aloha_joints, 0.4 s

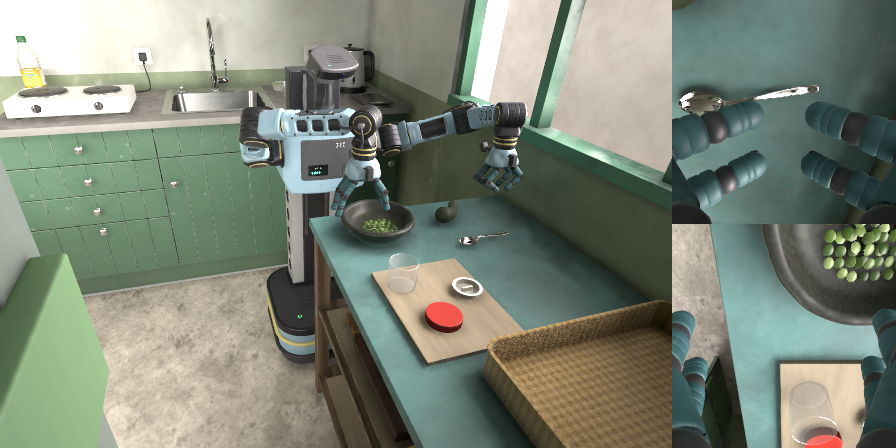R joints 124 10 -103 66 123 -98 -36, 498 -28 142, 0 0 -100, 0 100 0, 112, tips 19 -66 131, 19 66 131, -19 66 131, -19 -66 131. L joints 132 59 -114 81 106 -103 -68, 495 393 129, 6 2 -100, -6 100 2, 22, tips 19 19 109, 19 -19 109, -19 -19 109, -19 19 109. Torso joints 449. Base. Camera 1383 -384 633, -82 27 -50, 30 95 2
[2.310, 1.037, -1.993, 1.415, 1.847, -1.802, -1.179, 0.19, 0.019, 0.019, 0.109, 0.019, -0.019, 0.109, -0.019, -0.019, 0.109, -0.019, 0.019, 0.109, 2.164, 0.175, -1.800, 1.145, 2.147, -1.714, -0.628, 1.00, 0.019, -0.066, 0.131, 0.019, 0.066, 0.131, -0.019, 0.066, 0.131, -0.019, -0.066, 0.131, 0.449, 0.000, 0.000, 0.000]

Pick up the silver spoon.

[2.274, 1.029, -1.982, 1.348, 1.864, -1.771, -1.739, 0.19, 0.019, 0.019, 0.109, 0.019, -0.019, 0.109, -0.019, -0.019, 0.109, -0.019, 0.019, 0.109, 2.164, 0.176, -1.800, 1.146, 2.146, -1.713, -0.628, 1.00, 0.019, -0.066, 0.131, 0.019, 0.066, 0.131, -0.019, 0.066, 0.131, -0.019, -0.066, 0.131, 0.450, 0.000, 0.000, 0.000]
